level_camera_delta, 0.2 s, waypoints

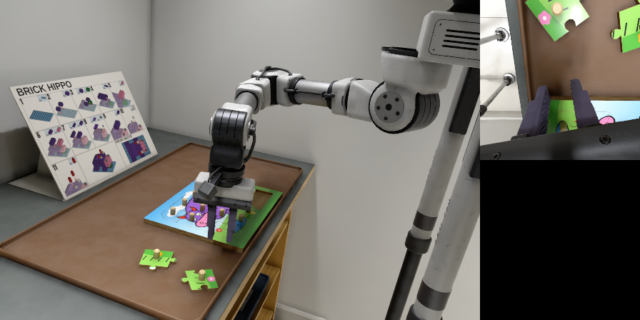R 3 417 680, 0 100 2, -99 0 13, 27. Base. Camera 482, 4 35 94, 99 -10 0

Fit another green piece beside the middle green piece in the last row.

R482500449499500501500 B500500500
